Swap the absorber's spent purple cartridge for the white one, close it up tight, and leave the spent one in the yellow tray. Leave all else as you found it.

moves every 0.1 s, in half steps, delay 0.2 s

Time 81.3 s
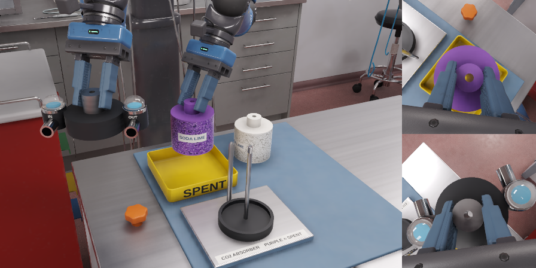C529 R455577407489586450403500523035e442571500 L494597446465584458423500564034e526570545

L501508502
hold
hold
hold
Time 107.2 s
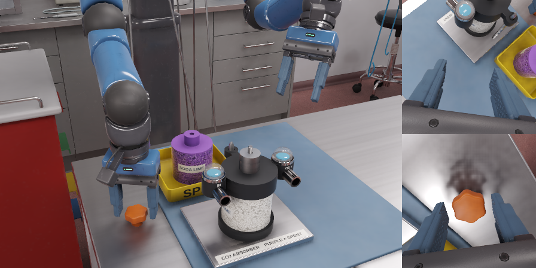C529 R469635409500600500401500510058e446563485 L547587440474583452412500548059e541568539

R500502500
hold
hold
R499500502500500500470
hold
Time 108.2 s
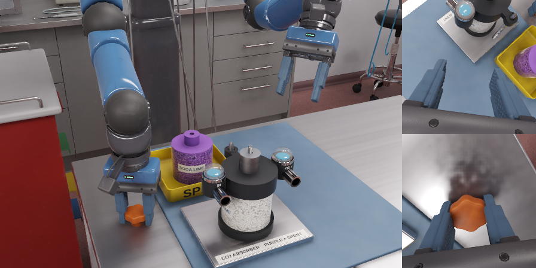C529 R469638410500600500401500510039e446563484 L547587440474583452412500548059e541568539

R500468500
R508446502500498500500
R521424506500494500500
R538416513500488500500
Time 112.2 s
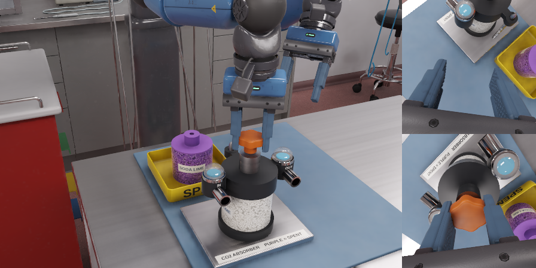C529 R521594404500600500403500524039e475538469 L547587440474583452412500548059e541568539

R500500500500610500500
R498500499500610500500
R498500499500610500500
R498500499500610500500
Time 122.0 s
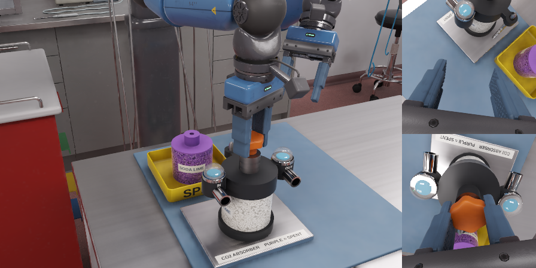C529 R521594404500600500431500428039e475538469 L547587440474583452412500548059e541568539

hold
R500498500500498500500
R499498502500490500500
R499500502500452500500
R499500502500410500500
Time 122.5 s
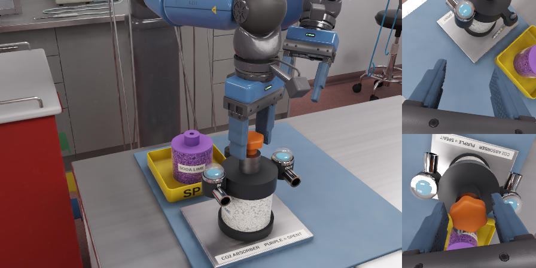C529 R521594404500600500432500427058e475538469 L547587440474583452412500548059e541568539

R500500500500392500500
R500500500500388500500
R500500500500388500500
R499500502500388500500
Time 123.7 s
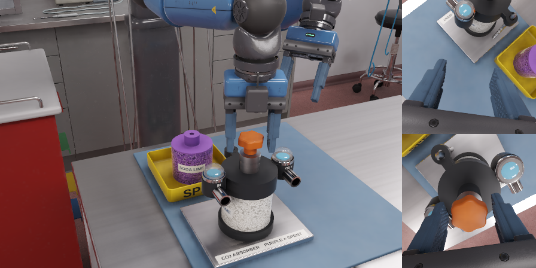C529 R521594404500600500599500510058e475538470 L547587440474583452412500548059e541568539

R499498502500386500500
R500498500500388500500
R500498500500386500500
R500500500500386500500
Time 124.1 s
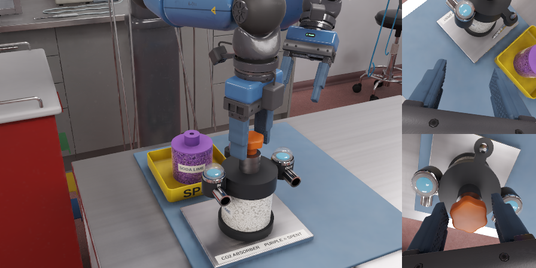C529 R521594404500600500557500582058e475538470 L547587440474583452412500548059e541568539

R500500500500388500500
R500500500500388500500
R499500502500386500500
R499498502500386500500
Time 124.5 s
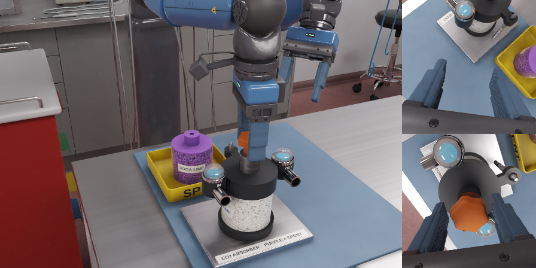C529 R521594404500600500474500596058e475538469 L547587440474583452412500548059e541568539

R500498500498386499500
R500500500498394499500
R499500502500436500500
R500498500500478500500
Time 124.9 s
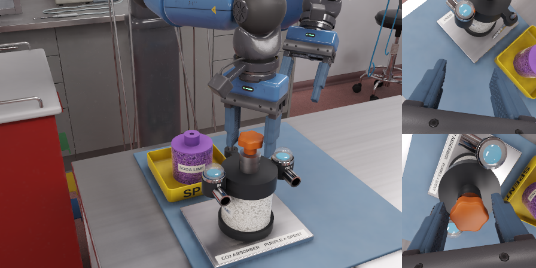C529 R521594404500600500409500542058e475538469 L547587440474583452412500548059e541568539

hold
hold
R499500502500502500470
hold
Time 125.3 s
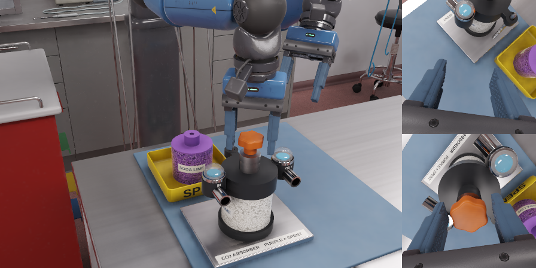C529 R521594404500600500403500524058e475538469 L547587440474583452412500548059e541568539

hold
hold
hold
hold
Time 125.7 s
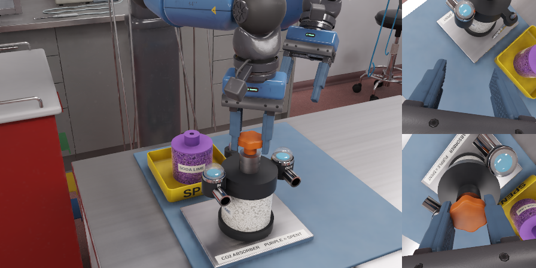C529 R521594404500600500403500524039e475538470 L547587440474583452412500548059e541568539

R500500500500508500500
R500500500500548500500
R500500500500590500500
R500500500500610500500
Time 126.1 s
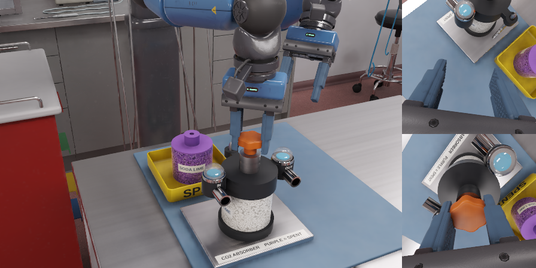C529 R521594404500600500405500532039e475538470 L547587440474583452412500548059e541568539

R500500500500614500500
R498500499500612500500
R498500499500614500500
R500500500500614500500
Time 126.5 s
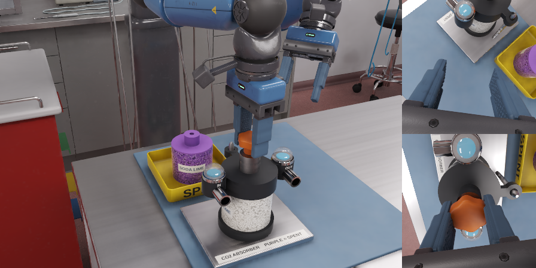C529 R521594404500600500459500591039e475538470 L547587440474583452412500548059e541568539

R500500500500614500500
R500500500500614500500
R500500500500614500500
R499500502500612500500
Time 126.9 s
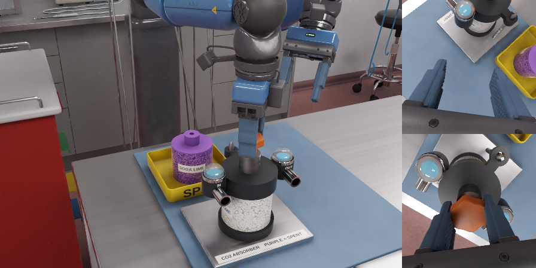C529 R521594404500600500544500590039e475538469 L547587440474583452412500548059e541568539

R499500502500614500500
R499500502500614500500
R499500502500612500500
R499500502500614500500
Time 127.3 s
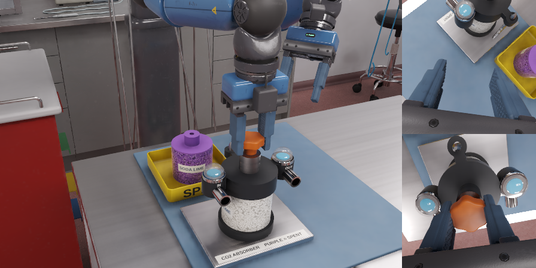C529 R521594404500600500597500524039e475538470 L547587440474583452412500548059e541568539

R500500500500614500500
R500500500500614500500
R500500500500614500500
R500500500500614500500
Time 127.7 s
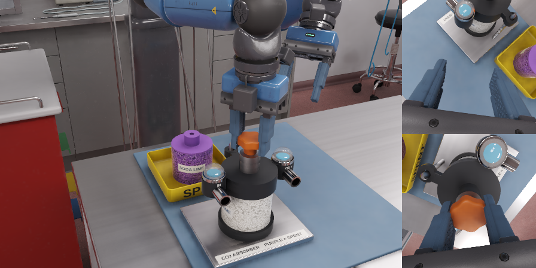C529 R521595404500600500581500441039e475538469 L547587440474583452412500548059e541568539

R500500500500614500500
R500500500500614500500
R500500500500614500500
R500500500500614500500
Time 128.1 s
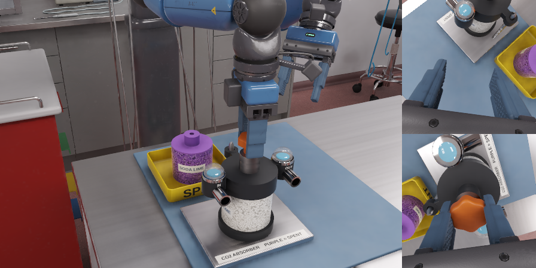C529 R521595404500600500507500400039e475538469 L547587440474583452412500548059e541568539

R500500500500606500500
R500500500500564500500
R500500500500522500500
hold
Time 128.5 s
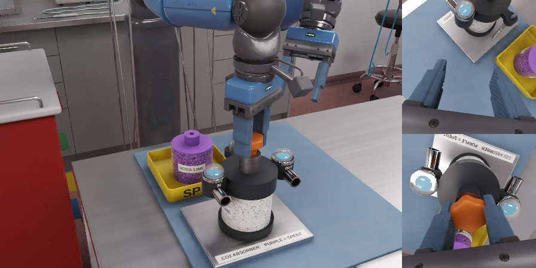C529 R521595404500600500434500425039e475538470 L547587440474583452412500548059e541568539

hold
R500500500500500500519
R500500500500498500500
hold
R500500500500490500500
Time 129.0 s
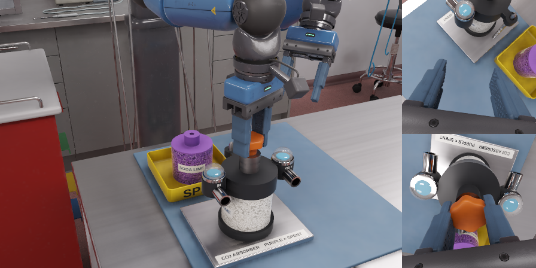C529 R521595404500600500431500428039e475538470 L547587440474583452412500548059e541568539

R500500500500452500500
R500498500500410500500
R500498500500392500500
R500498500500388500500
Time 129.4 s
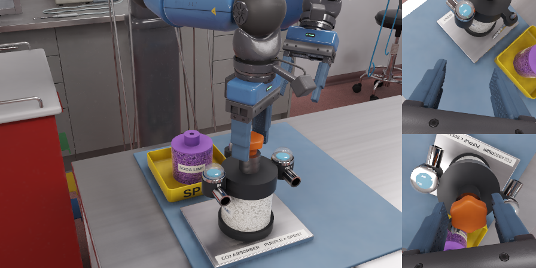C529 R521595404500600500452500412058e475538469 L547587440474583452412500548059e541568539

R499500502500388500500
R499500502500388500500
R500500500500386500500
R500498500500386500500
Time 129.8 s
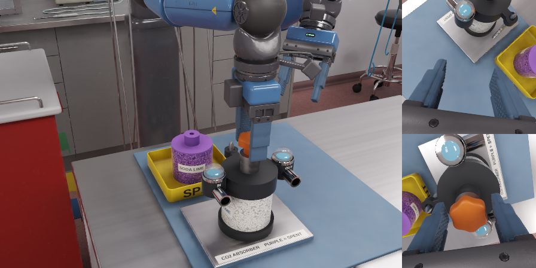C529 R521595404500600500535500406058e475538469 L547587440474583452412500548059e541568539

R500498500500386500500
R499500502500386500500
R499500502500386500500
R500500500500386500500
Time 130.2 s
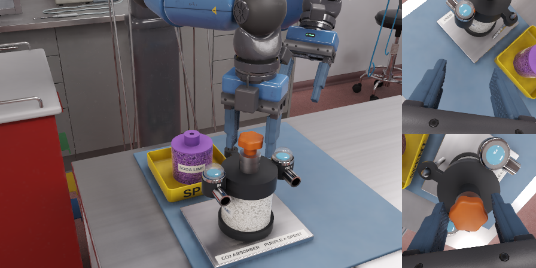C529 R521595404500600500594500467058e475538469 L547587440474583452412500548059e541568539

R500498500500386500500
R498498499500388500500
R498500499500388500500
R499500502500386500500
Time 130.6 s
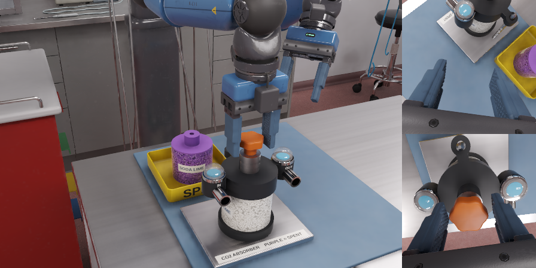C529 R521594404500600500586500551058e475538470 L547587440474583452412500548059e541568539

R499500502500386500500
R500500500500386500500
R500498500500388500500
R500498500500388500500
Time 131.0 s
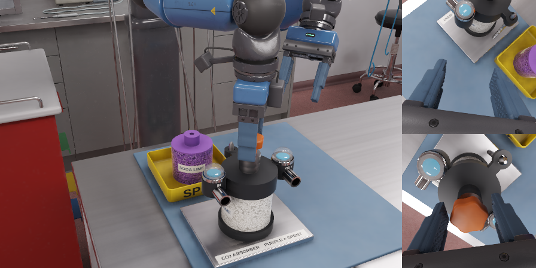C529 R521595404500600500516500599058e475538470 L547587440474583452412500548059e541568539

R500500500500386500500
R500500500500386500500
R499498502498386499500
R499498502498394499500
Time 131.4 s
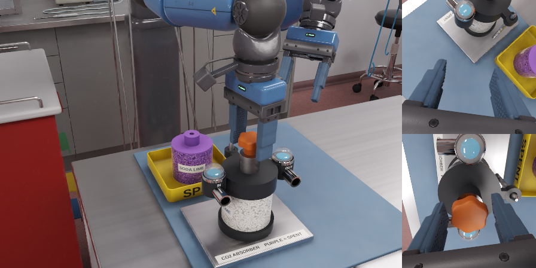C529 R521595404500600501435500576058e475538469 L547587440474583452412500548059e541568539

R500500500500434500500
hold
hold
hold
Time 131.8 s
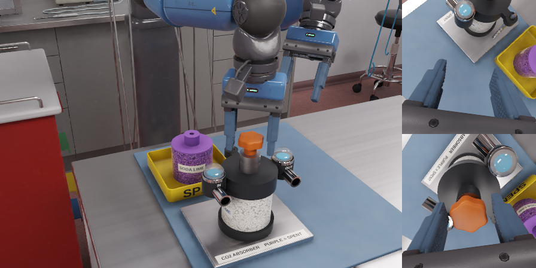C529 R521595404500600500403500524058e475538470 L547587440474583452412500548059e541568539

R499500502500500500470
hold
hold
hold
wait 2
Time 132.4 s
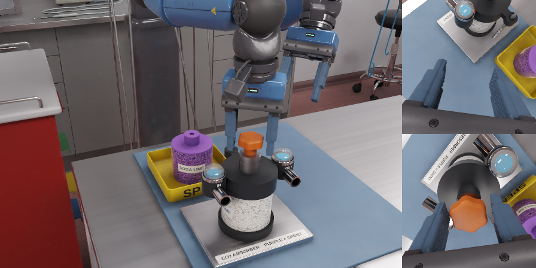C529 R521595404500600500403500524048e475538470 L547587440474583452412500548059e541568539

hold
hold
R500498500500526500500
R500498500500572500500
R500500500500604500500
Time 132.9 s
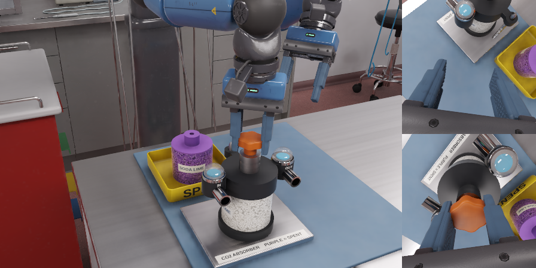C529 R521595404500600500404500527039e475538469 L547587440474583452412500548059e541568539

R500500500500612500500
R500500500500614500500
R500500500500614500500
R500500500500614500500
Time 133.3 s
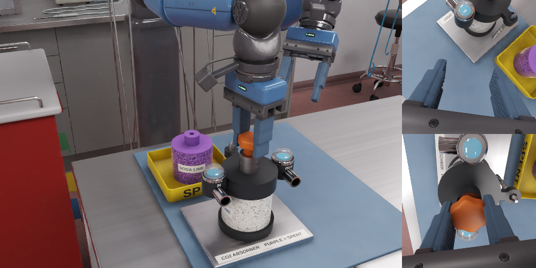C529 R521595404500600500450500586039e475538469 L547587440474583452412500548059e541568539

R500498500500614500500
R500498500500614500500
R500498500500612500500
R500498500500614500500
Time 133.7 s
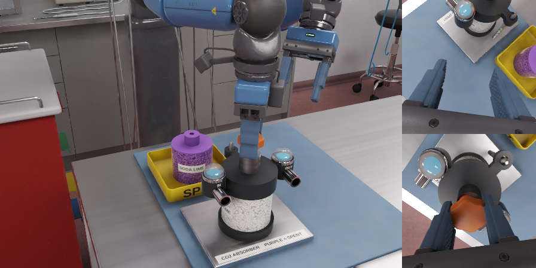C529 R521595404500600500534500594039e475538470 L547587440474583452412500548059e541568539

R500498500500614500500
R500498500500614500500
R500500500500614500500
R500500500500614500500
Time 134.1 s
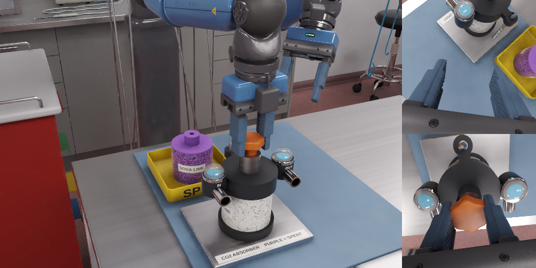C529 R521595404500600500594500535039e475538470 L547587440474583452412500548059e541568539

R500500500500614500500
R500500500500614500500
R500500500500612500500
R500500500500614500500
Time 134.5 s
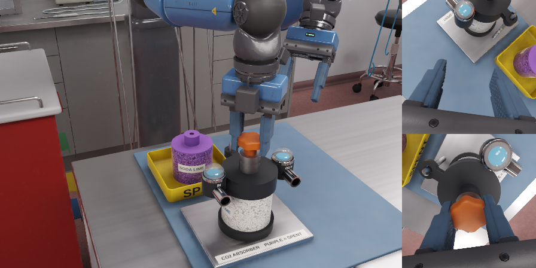C529 R521595404500600500587500450039e475538469 L547587440474583452412500548059e541568539

R500500500500614500500
R500500500500614500500
R500500500500614500500
R500500500500614500500
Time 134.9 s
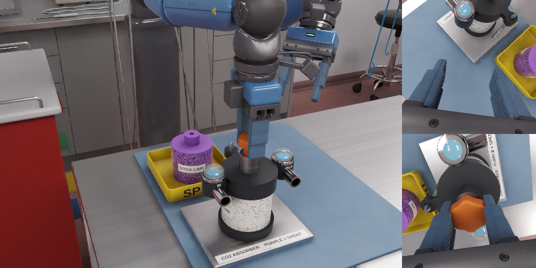C529 R521595404500600500518500402039e475538469 L547587440474583452412500548059e541568539

R500498500500614500500
R500498500500586500500
R500498500500542500500
hold
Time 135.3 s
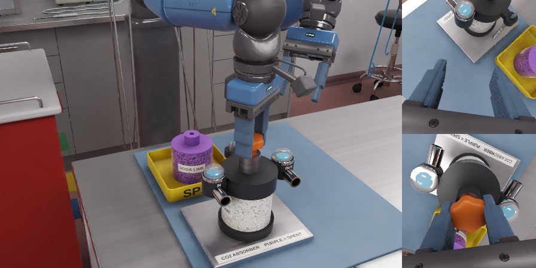C529 R521595404500600500438500421039e475538469 L547587440474583452412500548059e541568539

hold
R500498500500498500520
hold
R500498500500498500500
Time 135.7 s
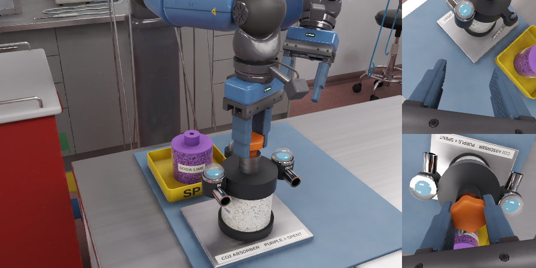C529 R521595404500600500430500428039e475538469 L547587440474583452412500548059e541568539

R500500500500490500500
R499500502500452500500
R499500502500412500500
R499500502500392500500
